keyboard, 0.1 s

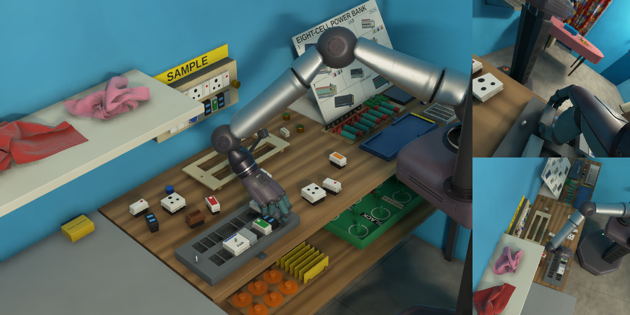R 42 1095 1307, 12 99 7, 72 -3 -69, 39, tips 19 19 124, 23 73 125, 6 72 124, -10 43 56, -22 42 51. Base. Camera 1148, -3 57 82, 100 5 0

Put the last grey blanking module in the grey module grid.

> f5 x15
